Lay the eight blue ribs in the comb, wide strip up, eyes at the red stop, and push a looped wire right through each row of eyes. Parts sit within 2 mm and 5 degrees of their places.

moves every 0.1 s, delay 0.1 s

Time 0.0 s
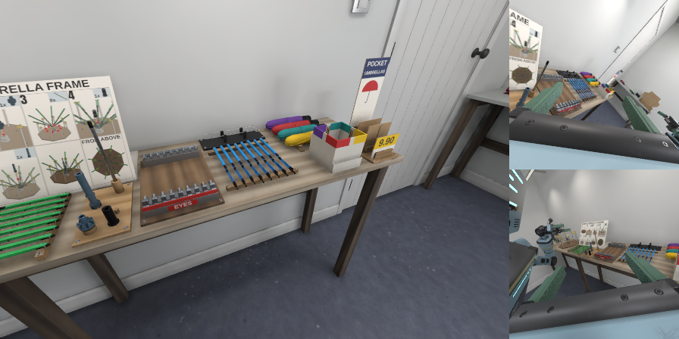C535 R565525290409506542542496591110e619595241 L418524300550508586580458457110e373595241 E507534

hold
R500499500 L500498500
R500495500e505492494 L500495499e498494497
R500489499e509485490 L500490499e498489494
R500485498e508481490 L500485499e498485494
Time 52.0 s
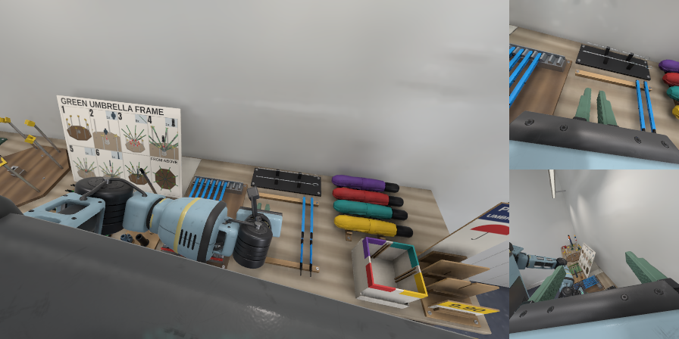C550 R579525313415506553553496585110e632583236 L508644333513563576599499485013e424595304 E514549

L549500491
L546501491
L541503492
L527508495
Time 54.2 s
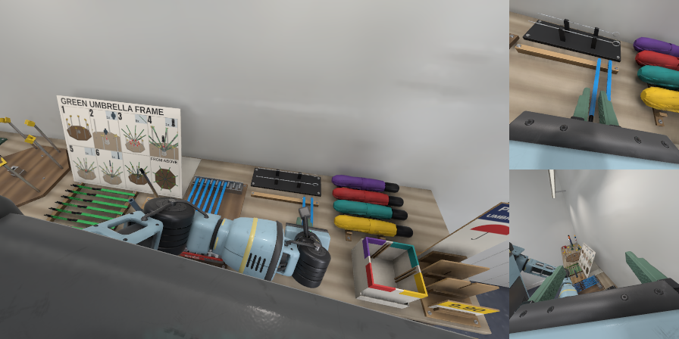C550 R579525313415506553553496585110e632583236 L537656328513563577599499484017e456603297 E514549

hold
hold
L500495500
L500486500
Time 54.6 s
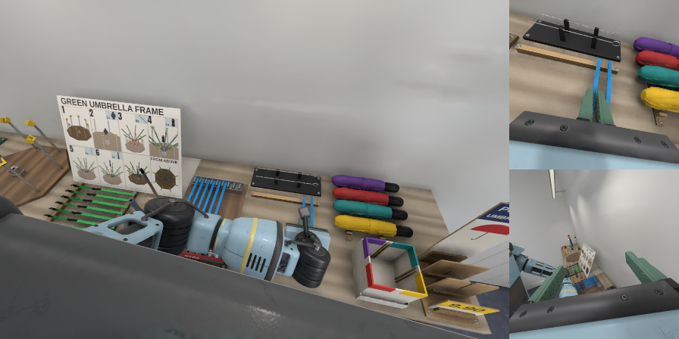C550 R579525313415506553553496585110e632583236 L537656328513563577599499484007e456603297 E514549

L494477501
L484471503e485488514
L472476506e473488515
L459489508e461493512
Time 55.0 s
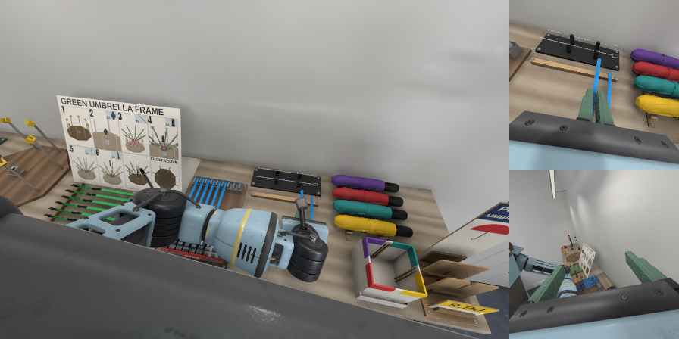C550 R579525313415506553553496585110e632583236 L532645329514562577599499483007e452600301 E514549

L451499509500499500500e454495508
L450501509
L451500510
L451501509
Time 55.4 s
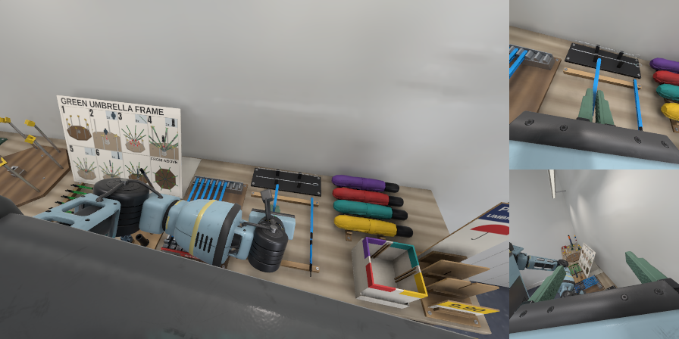C550 R579525313415506553553496585110e632583236 L511644332513562577599499484007e432597304 E514549

L451500509
L450500509
L451501509
L455501508
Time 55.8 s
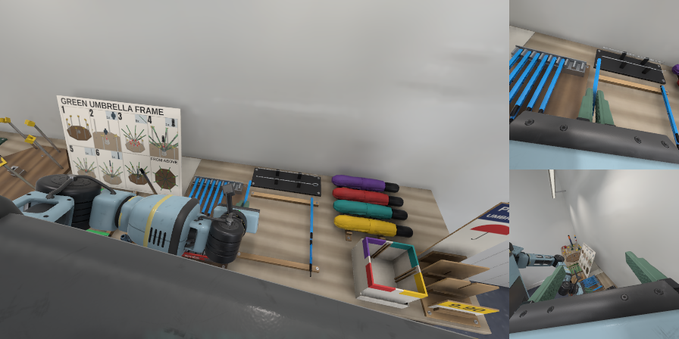C550 R579525313415506553553496585110e632583236 L489644336513563577599499484007e410591302 E514549

L465503506
L478507504
L490508502
hold
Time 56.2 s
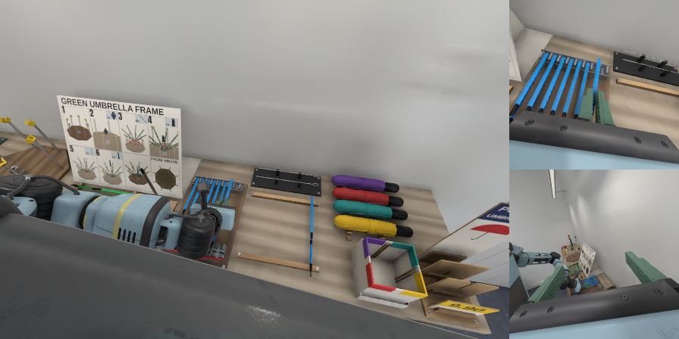C550 R579525313415506553553496585110e632583236 L475646338513562577599499484007e396586297 E514549

L500501501
hold
hold
hold
L500505500
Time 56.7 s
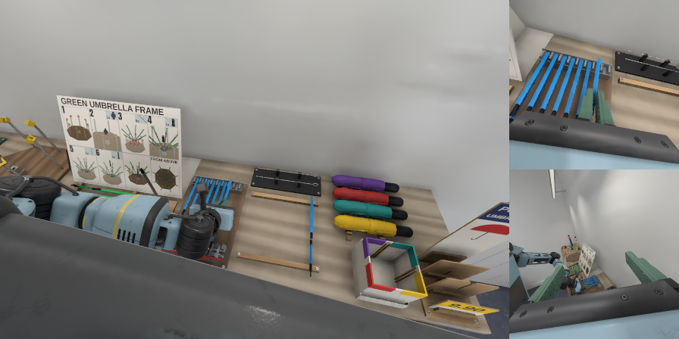C550 R579525313415506553553496585110e632583236 L475646338513563577599499484007e396586297 E514549

L500510500
L500511500
L500510500e504502501
hold
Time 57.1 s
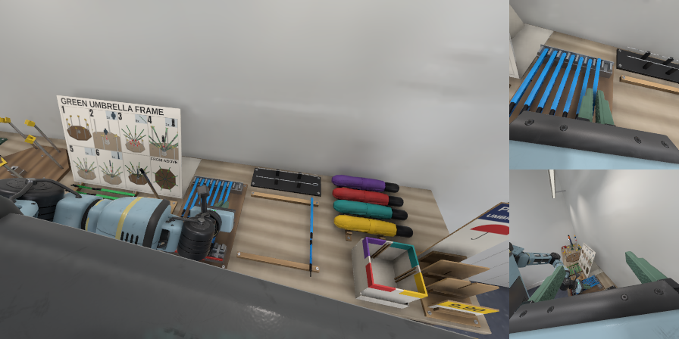C550 R579525313415506553553496585110e632583236 L475650338513562577599499485007e397588297 E514549

hold
L500500500
hold
L500500500500500500510
L500500500500500500506
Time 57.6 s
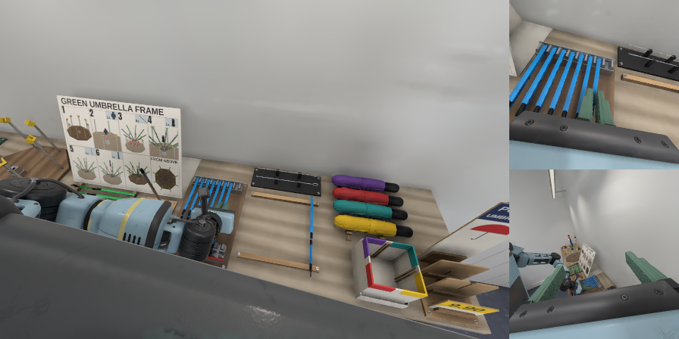C550 R579525313415506553553496585110e632583236 L475651338513562577599499484007e397588297 E514549

L501499500
L500491500
L504481500
L518481497
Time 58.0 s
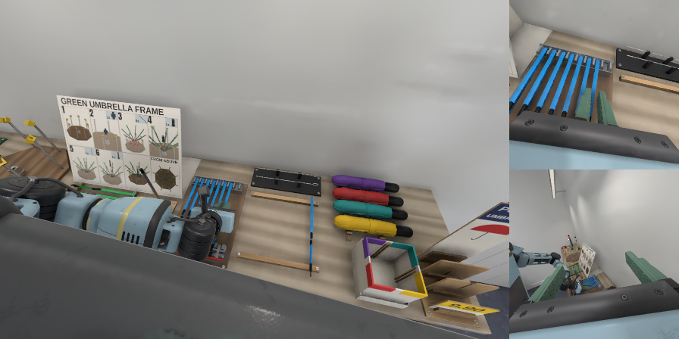C550 R579525313415506553553496585110e632583236 L476648338513562577599499484013e397587297 E514549

L535487494
L546493492
L550497492
L551500491501500500500
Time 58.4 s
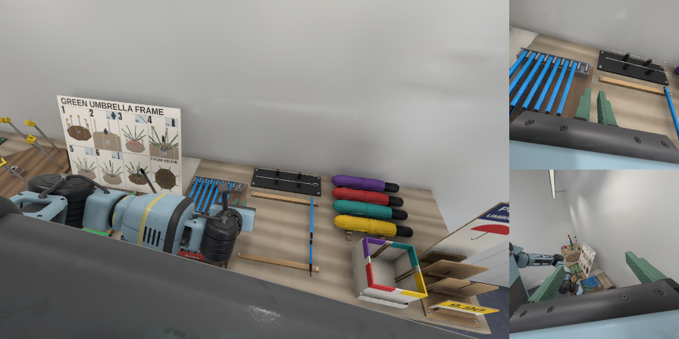C550 R579525313415506553553496585110e632583236 L491643336513563577599499484013e408590301 E514549

L551500491e552512506
L550500491
L550500491
L551500491
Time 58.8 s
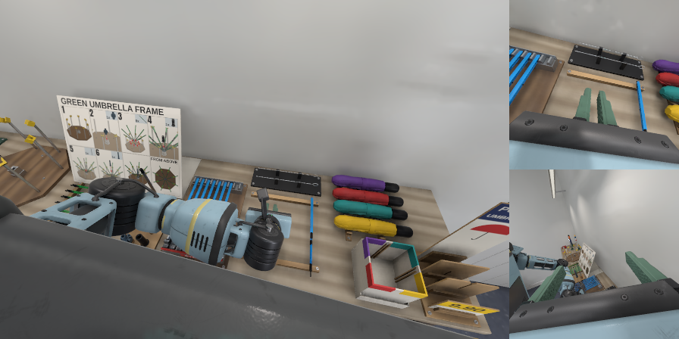C550 R579525313415506553553496585110e632583236 L514644332513562578599499484013e430596304 E514549

L551500491501500500500
L547501491
L542503492
L528508495500501500500
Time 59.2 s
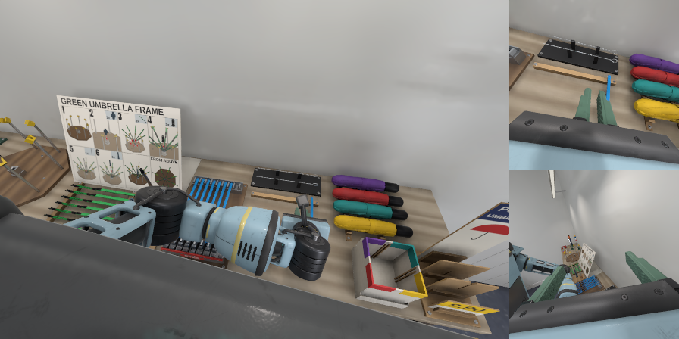C550 R579525313415506553553496585110e632583236 L536644329512561578599500485013e452599301 E514549

L513512497
L503509499
L500503500
hold
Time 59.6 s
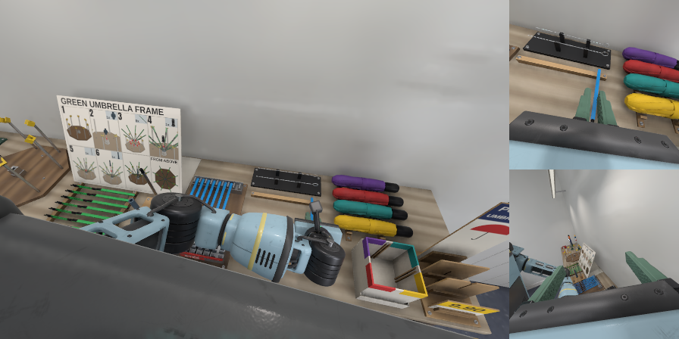C550 R579525313415506553553496585110e632583236 L541648328513561578599500484013e460600298 E514549

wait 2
L502505499500500500504
L505510499
L505513499499500500500
L503514499
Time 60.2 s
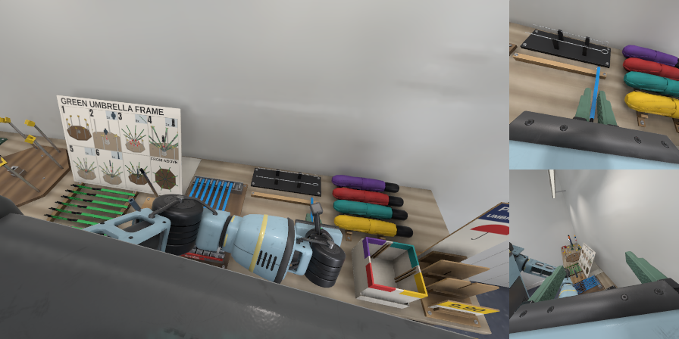C550 R579525313415506553553496585110e632583236 L542650328513561578599500484013e461601297 E514549

L501513499
L500510500
L500506500
hold
